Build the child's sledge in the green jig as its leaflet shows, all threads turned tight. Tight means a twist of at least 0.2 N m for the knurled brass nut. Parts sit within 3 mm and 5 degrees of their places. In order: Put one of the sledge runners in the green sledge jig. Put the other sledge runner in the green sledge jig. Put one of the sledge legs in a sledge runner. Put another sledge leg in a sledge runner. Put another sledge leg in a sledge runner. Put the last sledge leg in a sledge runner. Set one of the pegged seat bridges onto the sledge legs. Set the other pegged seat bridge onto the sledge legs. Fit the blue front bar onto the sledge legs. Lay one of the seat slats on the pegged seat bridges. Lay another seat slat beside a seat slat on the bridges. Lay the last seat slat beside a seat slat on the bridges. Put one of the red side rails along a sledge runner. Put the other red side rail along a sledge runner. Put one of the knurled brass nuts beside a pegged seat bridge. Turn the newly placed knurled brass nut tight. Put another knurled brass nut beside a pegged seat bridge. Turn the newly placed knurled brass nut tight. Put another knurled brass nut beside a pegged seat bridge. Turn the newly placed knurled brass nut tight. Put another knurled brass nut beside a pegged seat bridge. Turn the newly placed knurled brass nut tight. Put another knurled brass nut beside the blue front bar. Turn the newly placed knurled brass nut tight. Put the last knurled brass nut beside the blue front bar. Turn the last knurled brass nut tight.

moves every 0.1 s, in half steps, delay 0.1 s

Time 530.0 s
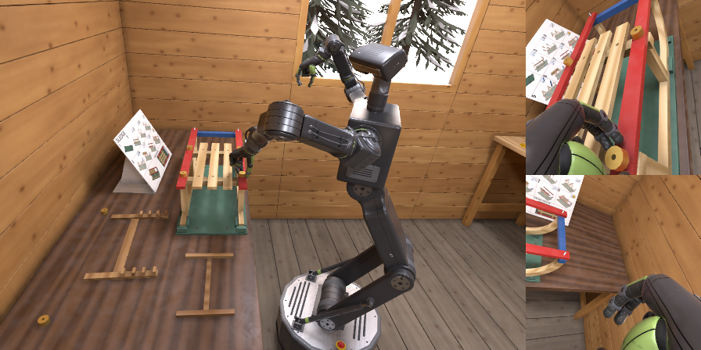C529 R559588650500600500412500548034t515522625i524571626m506572626r490540566l478539560e625597660 L493654530501600501567500426031t515477624i524430626m506430625r490460566l478461559e520568444

L500498500500438500500e477542515
L502500501500416500500
L502498501500400500500
L502498501498388499500e468490608
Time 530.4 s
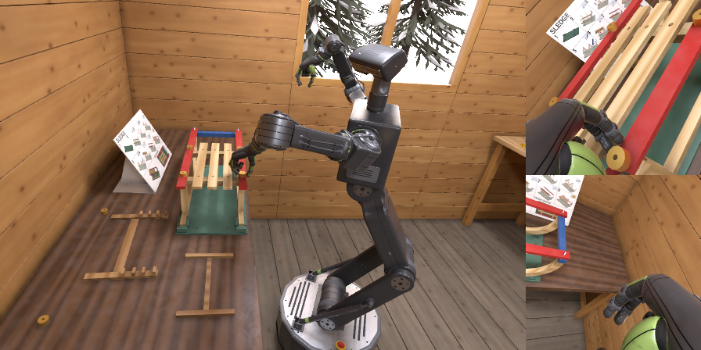C529 R559588650500600500412500548034t515522625i524571626m506572626r490540566l478539560e625597660 L492654530500600502595500469031t515477624i524430626m506430625r490460566l478461559e515576448

L502500501498382499500
L500500500498380499500e482500617
L501502498499380497500t500495500i500506500m500504501e492500608
L501500496499380497500
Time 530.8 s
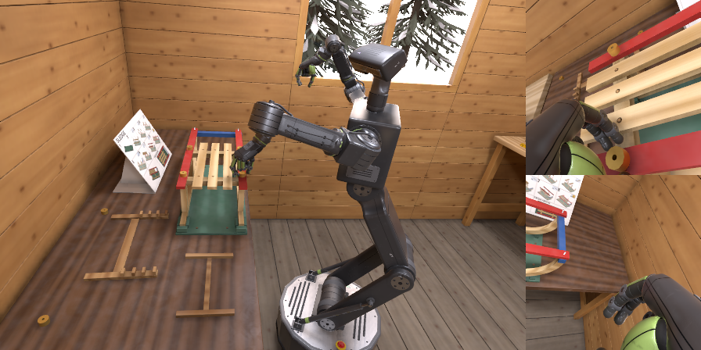C529 R559588650500600500412500548034t515522625i524571626m506572626r490540566l478539560e625597660 L492654530499600501585500553031t515476624i524430626m506430625r490460566l478461559e510576470

L501500496499398497500t500495500i500507500m500505500e496518565
L501498496499442497500t500496500i500505500m500506500
L503498497t500496500i500501499m500502499
Lt500499500i499503499m500502499
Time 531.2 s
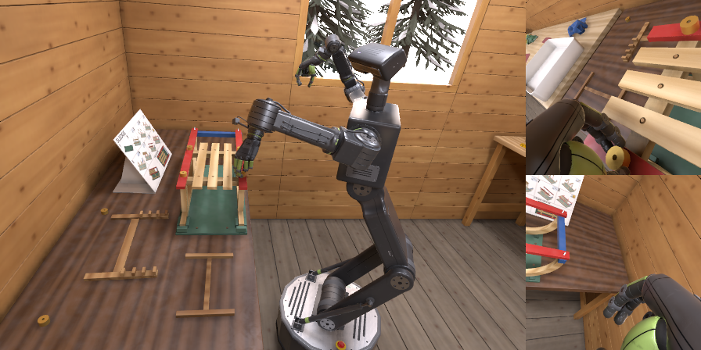C529 R558588650500600500412500548034t515522625i524571626m506572626r490540566l478539560e625597660 L491654530500600500542500591020t515471625i524437626m506434626r490460566l478461559e509578483

Lt500495499i499505499m500504498r500500499l501500499
L503498499500518500500t500490497i499508498m500507497r500500497l501500497
L501496498500562500500t500488496i499509497m500508497
L501496496500600500500r500500497l501500497e507474445
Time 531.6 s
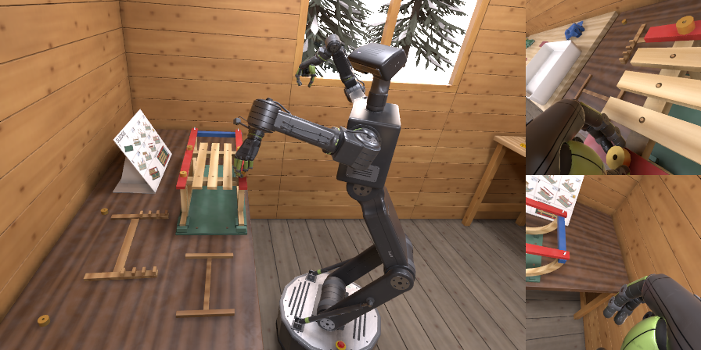C529 R559588650500600500412500548034t515522625i524571626m506572626r490540566l478539560e626597660 L492654530500600500550500586018t516469624i524438626m506434625r490460564l479461558e509578483

L503496497500616500500r500500497l501499497
L503496497500618500500m500506498r500500497
L503496497499616502500r500500497l500500498e516492399
L503496497501616503500r500500497l500500498
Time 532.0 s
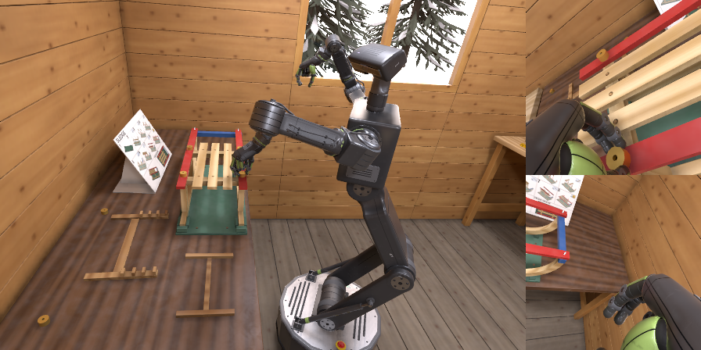C529 R559588650499600500412500548034t515522625i524571626m506572626r490540566l478539560e625597660 L492654530501600500598499520018t516470624i524439625m506435625r490460561l479460554e510575467

L503496497500616500500e529506393
L504496495500610500500
L503496497502592501500i498506499r499499498l500499499e528502436
L503496497502578501500e524486462
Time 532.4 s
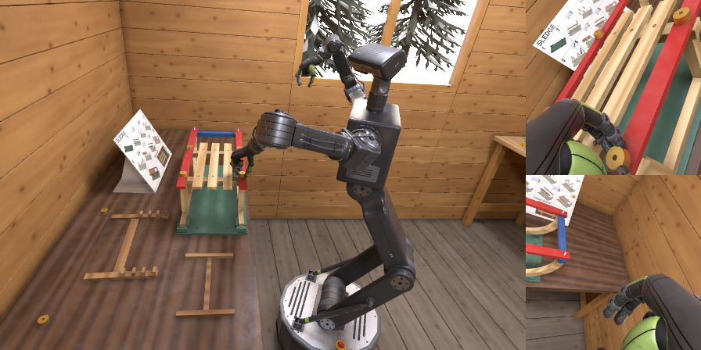C529 R559588650500600500412500548034t515522625i524571626m506572626r490540566l478539560e625597660 L493654530501600499582499443018t516469624i525438625m506435626r491460558l479460553e516575447

L504496495502572501500
L501496496502562501500i499507498r500499499l500499499
L501496496500554500500
L501496496500550500500e495536485
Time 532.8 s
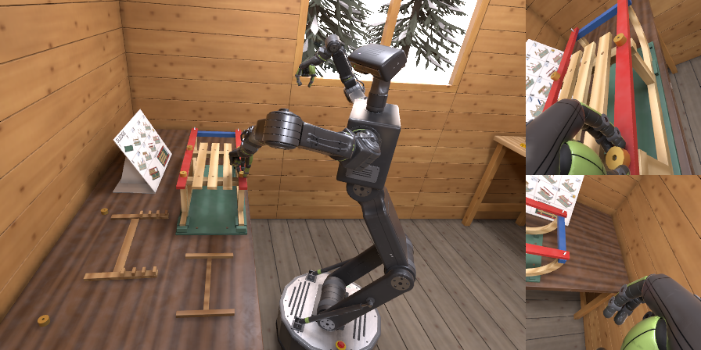C529 R559588650500600500412500548034t515522625i524571626m506572626r490540566l478539560e625597660 L493654530500600499545499411018t515469624i524438626m506435626r490459557l478459551e520573441

L501496496502550501500r500498499e491570473
L500496496502558501500e487588478
L500496496500570500500e482592497
L500496494500578500500e478584517
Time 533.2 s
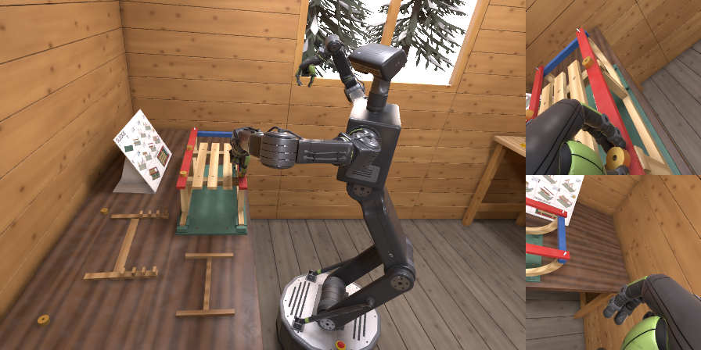C529 R559588650500600500412500548034t515522625i524571626m506572626r490540566l478539560e626597660 L493654529500600500506500400018t515470624i524438626m506435626r490457556l478459551e518585437

Re496504500 L500496494500590500500
L500496496499604502500
L500496496499612502500
L500496496500616500500e461510603
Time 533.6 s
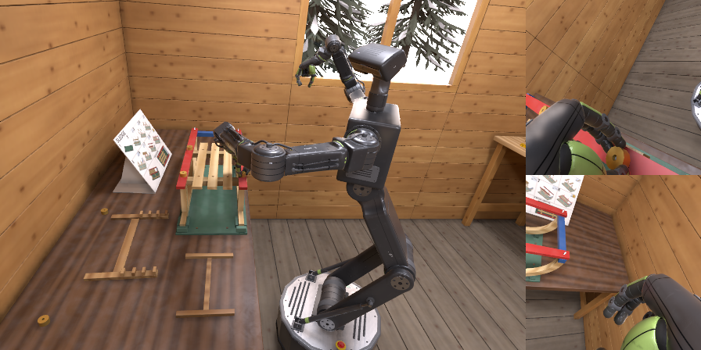C529 R559588650500600500412500548034t515522625i524571626m506572626r490540566l478539560e626597660 L492654529500600500440500420018t515469624i524438626m506435626r490457556l478459551e513598445

L499498497500618500500e470494613
L499496497499618502500
L501496498499616504500e487486603
L501496498497616503500t500490497e493474598
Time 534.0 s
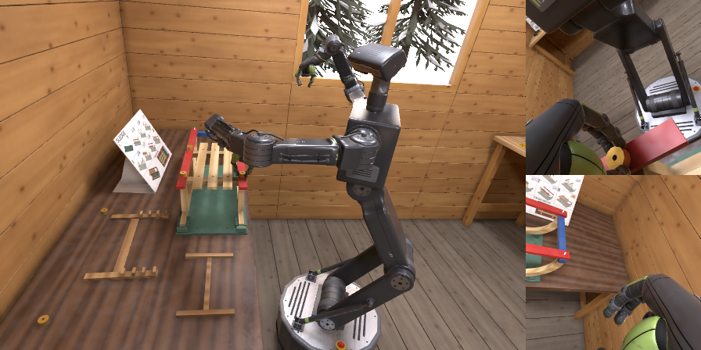C529 R559588650500600500412500548034t515522625i524571626m506572626r490540566l478539560e626597660 L492654529500600501400501493018t516469624i524438626m506435626r490457556l478459551e506599466

Re498500499 L501496498497618503500t500495499i499503499m500503499e501454589
L501496498499618502500t500499500i500499500m500499500e505456569
L501496498499586502500t499502500i500497500m500497500
L501496498499542502500t499503500i500495500m500495500
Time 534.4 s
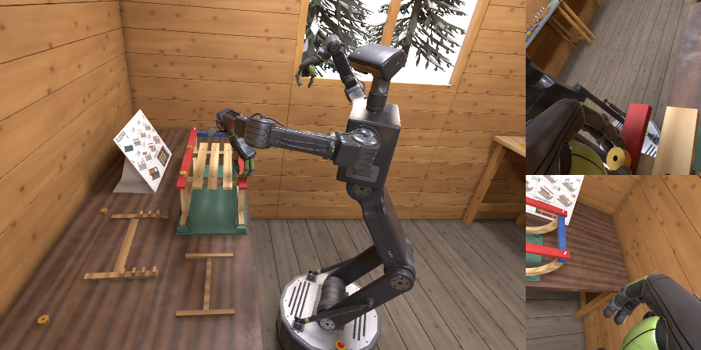C529 R559588650500600500412500548034t515522625i524571626m506572626r490540566l478539560e626597660 L492653529501600501427500569020t517471624i524437626m506435626r490457556l478459551e506592483

L500500496t498505500i500492500m500494500r500501502l500501501
Lt499506500i500494500m500497500r500501504l500501503
Lt499503500i500497500r500503505l501503504
Lr500501506l501501505
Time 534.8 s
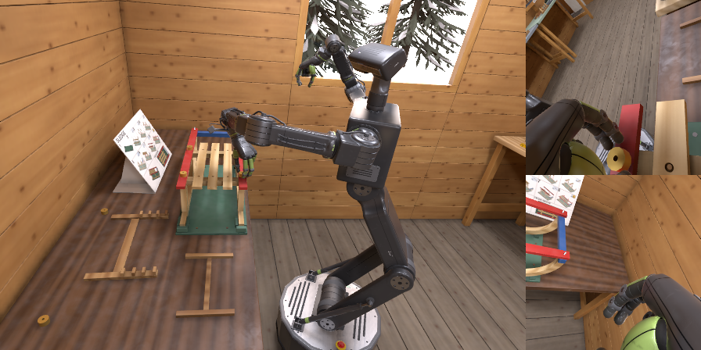C529 R559588650500600500412500548034t515522625i524571626m506572626r490540566l478539560e626596660 L491653529500600500434500575032t515477624i524429626m506429626r490458559l478460553e506591485

L503498497500488500500t500499500m500501500
L503498497500450500500r500499503l500500503e500502489
L502500494500410500500r500500502
L500498494500392500500r500500502l500500502
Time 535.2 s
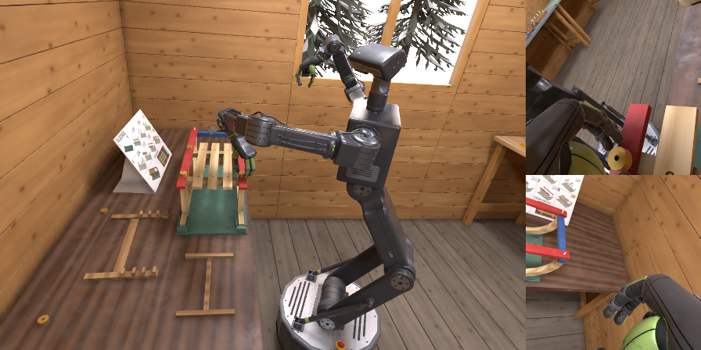C529 R559589650499600500412500548034t515522625i524571626m506572626r490540566l478539560e626597660 L492654529500600500418500557031t515476624i524430626m506430626r490459564l479461558e506591484

L501498492502388501500e498506428
L502498494502388501500r500501501e503500417
Re500500500 L503498497503386499500
L505498498503386499500e517496402
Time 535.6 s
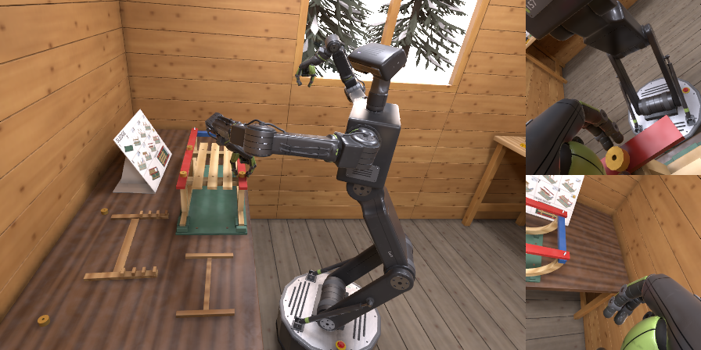C529 R559588650500600500412500548034t515522625i524571626m506572626r490540566l478539560e626596660 L492654529499600499402499479031t515476624i524430626m506430626r490460566l478461559e506592469

L505498498503388499500
L503494499502386501500e535478402
L503498497502390501500
L503496499504400501500e534466436
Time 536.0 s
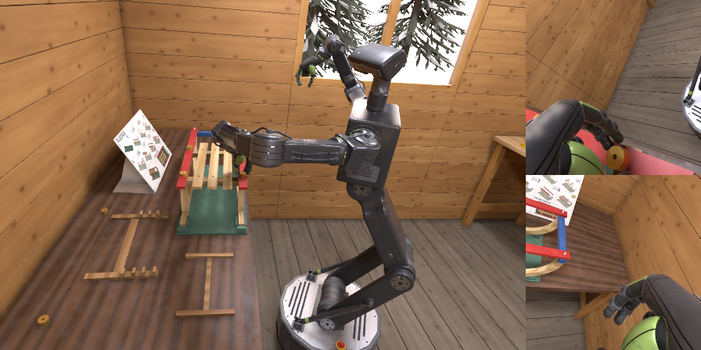C529 R559588650500600500412500548034t515522625i524571626m506572626r490540566l478539560e626597660 L492654529500600498449499414031t515476624i524430626m506430626r490460566l479461559e511590449

L504498500504412501500
L504496501502422501500e523448479
L504498501503438499500
L502496501502448501500e513442510
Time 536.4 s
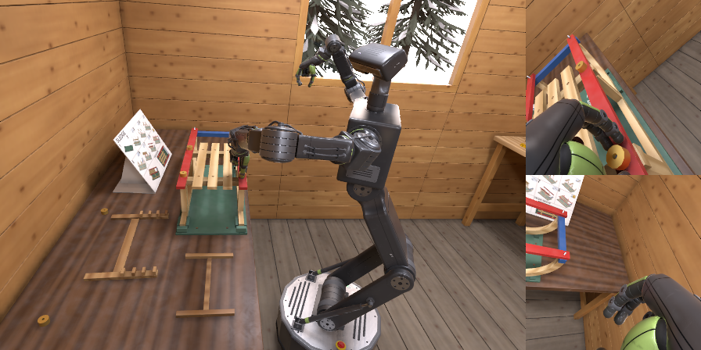C529 R559588650500600500412500548034t515522625i524571626m506572626r490540566l478539560e626597660 L493654529500600499509499400031t515476624i524430626m506430626r490460566l479461559e518581439

L503498499502452501500
L504498500500452500500e506460517
L504500500501448498500e499498504
L502498501501442498500e491528494
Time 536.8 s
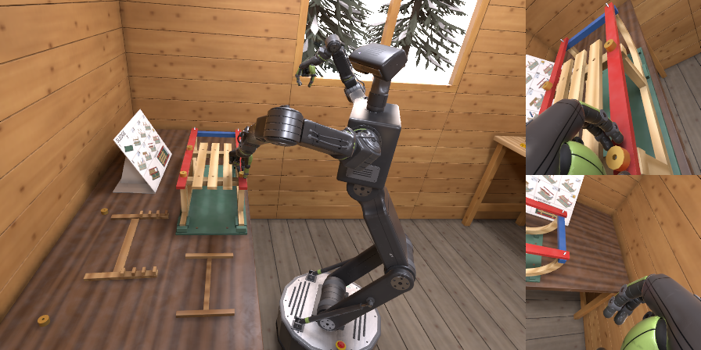C529 R559588650500600500412500548034t515522625i524571626m506572626r490540566l478539560e626597660 L493654529500600499544499410031t515476624i524430626m506430626r490460566l479461559e520571442

L498498499502440501500e486542497
L498498499502438501500e481550503
L498498499500418500500e471548523
L498498499500398500500
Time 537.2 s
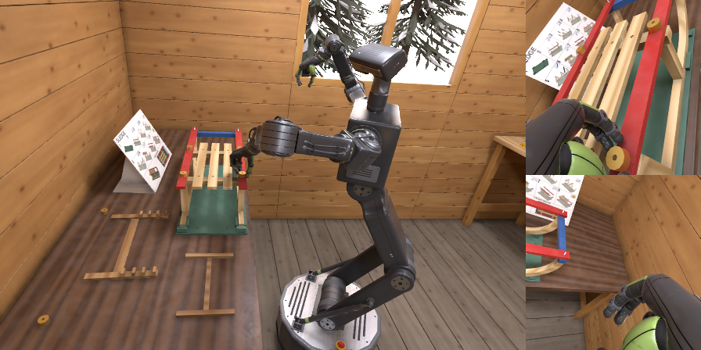C529 R559588650500600500412500548034t515522625i524571626m506572626r490540566l478539560e625597660 L493654530501600500579499439031t515476624i524430626m506430626r490460566l479461559e517578441

L499496502500390500500
L501496503500388500500e467492610
L500498500500388500500e477486613
L501498498500388500500t500495500i500507500m500506500e484492606
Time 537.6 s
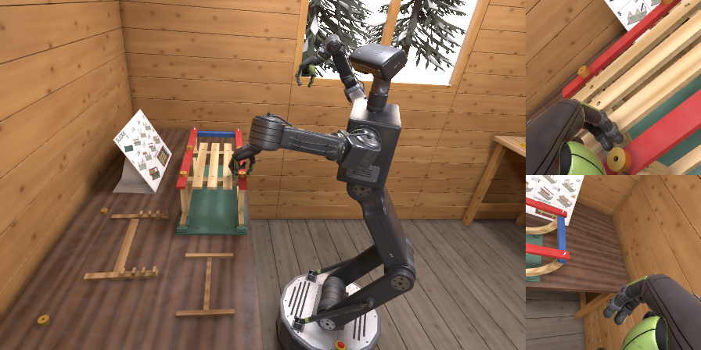C529 R559588650500600500412500548034t515522625i524571626m506572626r490540566l478539560e625597660 L492654530500600501599500515031t515476624i524430626m506430626r490460566l479461559e510582458

L501498496499388497500
L502500494499394497500i500507499m500506499e497496583
L502500494499434497500t500496500i500505499m500501499
L501496496498474499500t500499500i499502500m500502500
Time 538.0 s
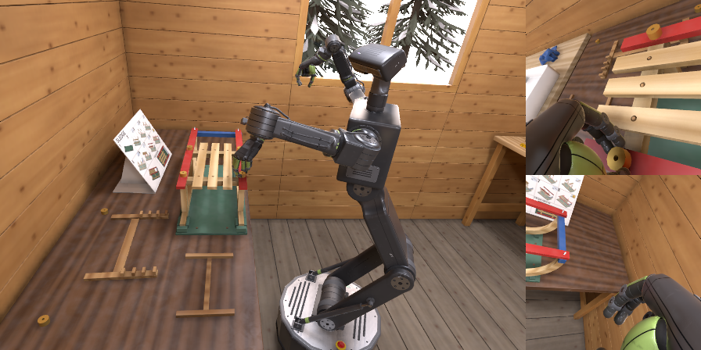C529 R559588650500600500412500548034t515522625i524571626m506572626r490540566l478539560e625597660 L492654530500600500561500579021t515472624i524437625m507435626r490460566l479461559e508581477

Lt501495499i499503500m500504499r500500499
Lt501491497i499504498m499506498r500500497l501500497
L503498499500508500500e502492501
L503498499502546501500t501490497i499506498m499506498r500500497e504484478
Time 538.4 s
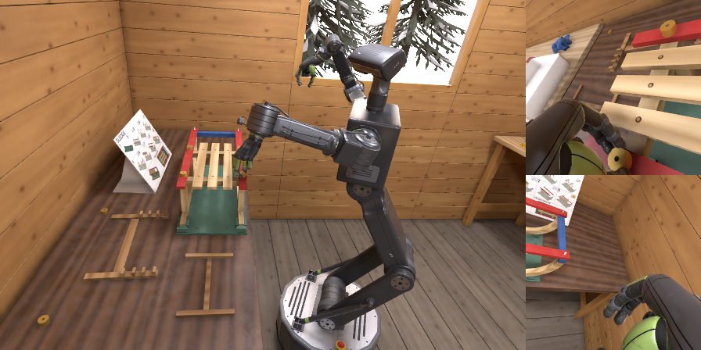C529 R559588650500600500412500548034t515522625i524571626m506572626r490540566l478539560e625597660 L492654530500600500557500582019t515471624i524438625m506436625r490460564l479461558e508581479

L503498499502588501500t500491498r500500497l500500498
L503498497500608500500l500500498e509484424
L503498497499612502500t499490498m501506498r500500497l500499498
L505498498499612502500t499488497i499507498m501506498r500500497l501499498e519496402
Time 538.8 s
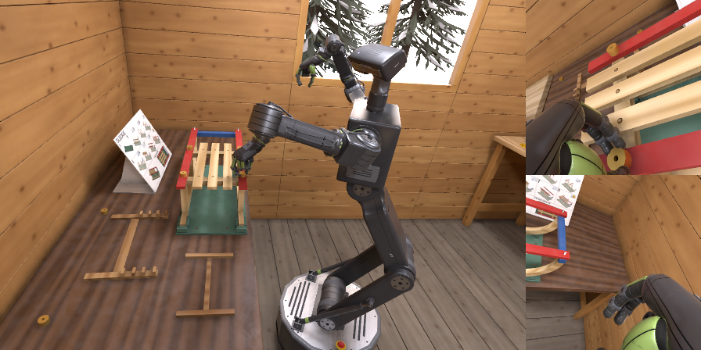C529 R559588650499600500412500548034t515522625i524571626m506572626r490540566l478539560e625597660 L492654530500600500595500532018t516471624i524438625m506436625r490460561l479461555e509577469

L505500498500610500500t499487496m500507497l500499498
L503500497500610500500r500499498l500499498e531510400
L504500495500606500500
L504500495502590501500t500488497l500499498e528492445
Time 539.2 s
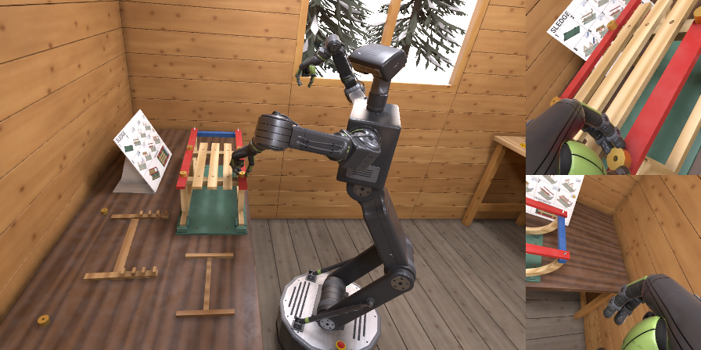C529 R559588650500600500412500548034t515522625i524571626m506572626r490540566l478539560e625597660 L492654530500600499588499453018t515470624i524439625m506436625r491460558l479459552e514578449

L502500494503572499500r499499499
L502500494501562498500
L502500494500558500500
L502498494500556500500r500498499e501520487
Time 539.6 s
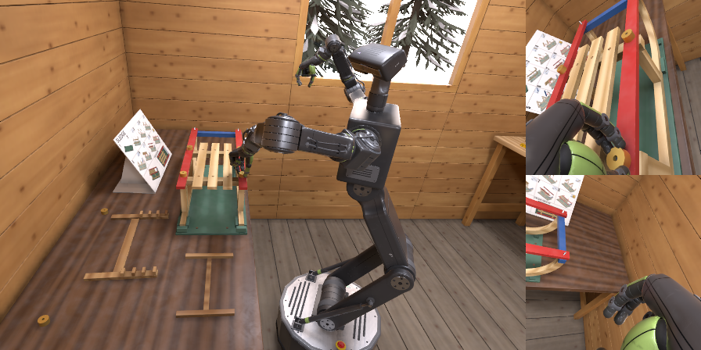C529 R559588650500600500412500548034t515522625i524571626m506572626r490540566l478539560e626597660 L493654530500600499552499414018t515470624i524439625m506436625r490459557l478458551e519576440

L500498496501554498500e494550483
L500500496501554498500e491564484
L500500494500560500500t500489497m500507498e488574493
L500498494500574500500t500488497m500508498e482584508
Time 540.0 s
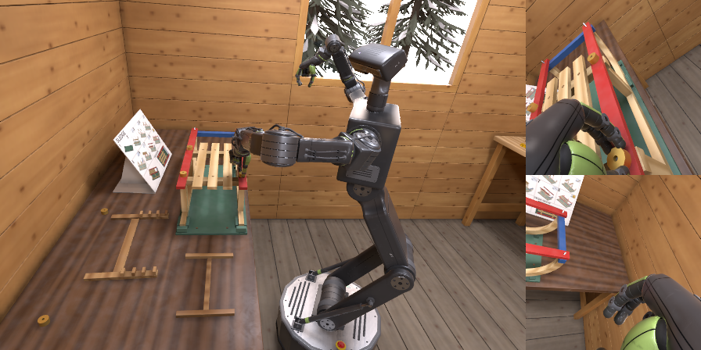C529 R559588650500600500412500548034t515522625i524571626m506572626r490540566l478539560e626597660 L493654530500600500513500401018t515470624i524439625m506436625r490457556l478458551e518583437

L500498494500584500500e476580527
L498500493500596500500m500508497
L498500493498606499500
L500500496498610499500
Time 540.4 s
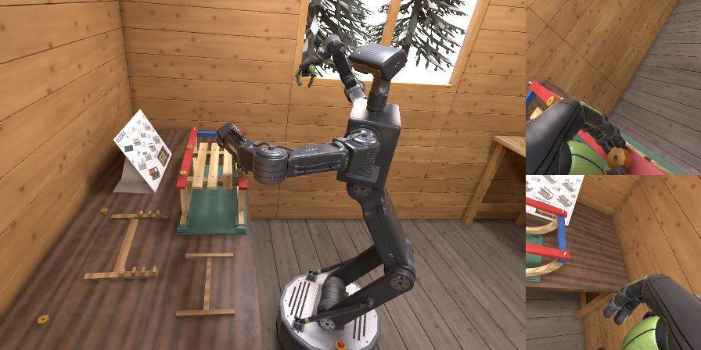C529 R559588650500600500412500548034t515522625i524571626m506572626r490540566l478539560e626597660 L493654529500600500450500413018t515470624i524438625m506436626r490457556l478458551e514599442

L500500496500612500500e465504605
L500500496499612502500e471488605
L500500496499612502500
L499498497497612501500t500489497e488490601
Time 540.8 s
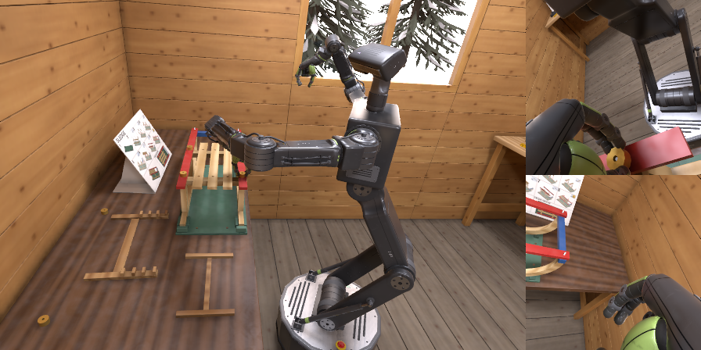C529 R559588650500600500412500548034t515522625i524571626m506572626r490540566l478539560e625597660 L492654529500600501403500477018t515470624i524439625m506436626r490457556l478458551e507600462

L499500497497612501500t499493498i499505499m500506498e495470595
L500498500499614502500t500497499i500502499m500502499e503448579
L500498500499612502500t501500500i500499500m500499500e507452565
L500498500499580502500t500502500i500497500m500497500
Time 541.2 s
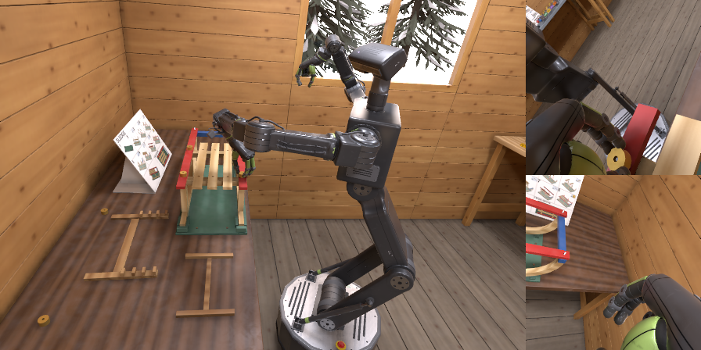C529 R559588650500600500412500548034t515522625i524571626m506572626r490540566l478539560e626596660 L492654529500600500417500556019t515471624i524438625m506436626r490457556l478458551e506594480

L501498498500536500500t499504500i500495500m500495500
Lt499506500i500493500m500494500r500501502l500501501
Lt499504500m500496500r500501504l500502505
Lm500499500r500503505l500501504
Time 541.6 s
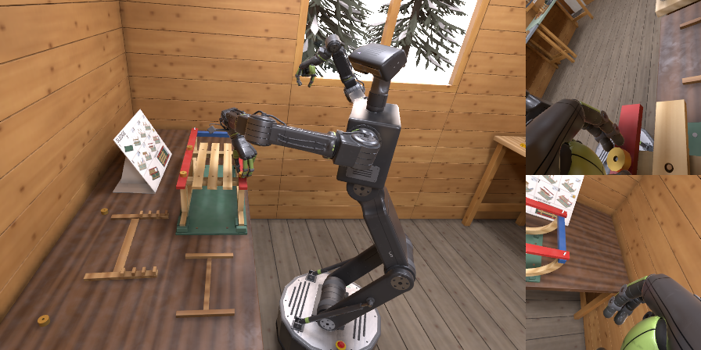C529 R559588650500600500412500548034t515522625i524571626m506572626r490540566l478539560e625597660 L491654529500600500434500575030t515476625i524432625m506430626r490458557l478459551e507591485

Lr500502506l501502504
Lt500499500r500500504l501501504
L503498499r500499504l501501504
Lr500500502
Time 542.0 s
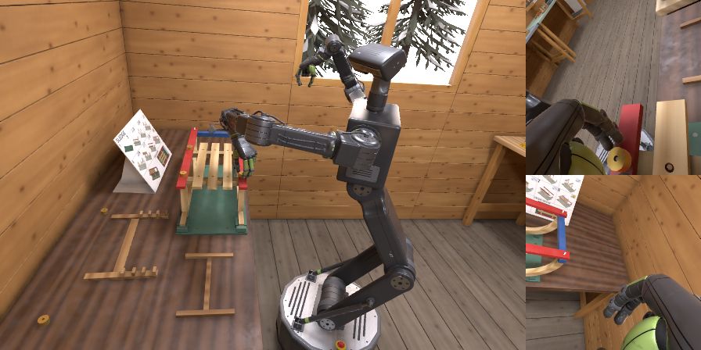C529 R559588650500600500412500548034t515522625i524571626m506572626r490540566l478539560e625597660 L491654529500600500434500575032t515477625i524430625m506430626r490459563l479461557e506591485

Lr500500502
Lr500501501l500500501
hold
L503498497500486500500
L503498497500446500500e499504487
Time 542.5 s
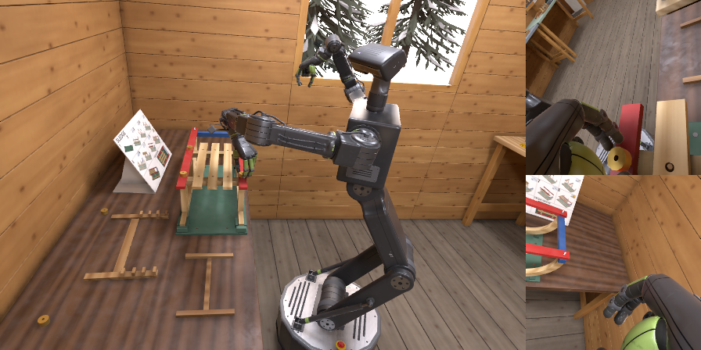C529 R559588650500600500412500548034t515522625i524571626m506572626r490540566l478539560e625597660 L492654529500600500434500575031t515476625i524430625m506430626r490460566l479461560e507591485

L502500494500408500500
L500500494500390500500e498508445
L502500494502388501500
L504496495502388501500e504502413
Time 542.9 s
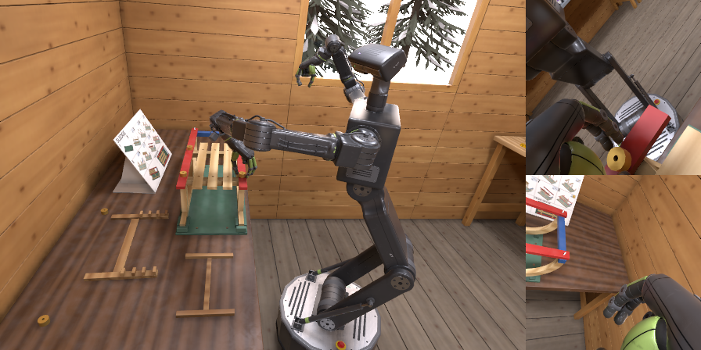C529 R559588650500600500412500548034t515522625i524571626m506572626r490540566l478539560e625597660 L492654529500600499402500518031t515476625i524430625m506430626r490460566l479461560e506592478

L504496495503386499500
L503496497503386499500e517494402
L503498497503388499500
L503496499502388501500e532480407
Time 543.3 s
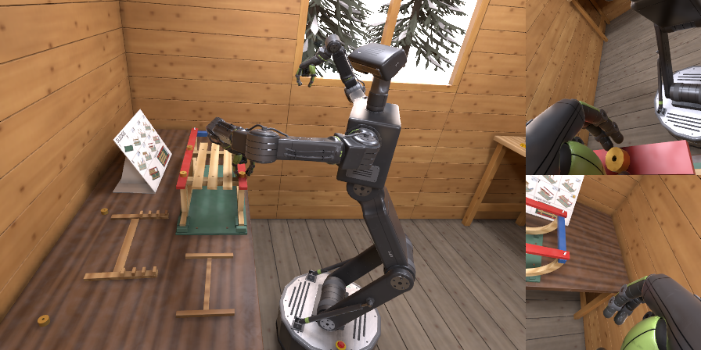C529 R559588650500600500412500548034t515522625i524571626m506572626r490540566l478539560e626597660 L492654529500600499420499440031t515476625i524430625m506430626r490460566l479461560e508592458

L503498499502390501500
L504496500504402501500e534462440
L504498500504412501500
L504498501502426501500
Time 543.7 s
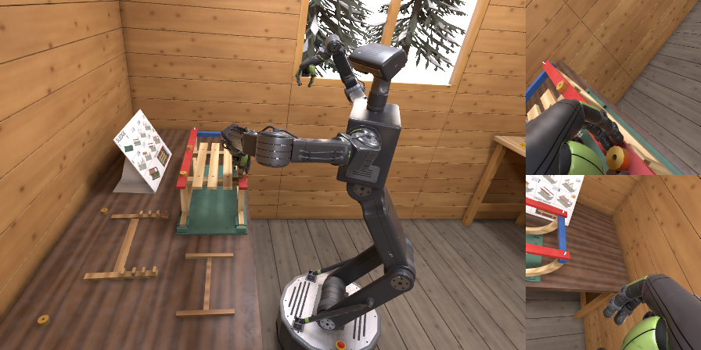C529 R559588650500600500412500548034t515522625i524571626m506572626r490540566l478539560e626597660 L493654529500600499484499401031t515476625i524430625m506430626r490460566l479461560e515586442

L504496501502440501500e515444500
L502498501502450501500
L502498501503452499500
L503498499501454498500e508454523
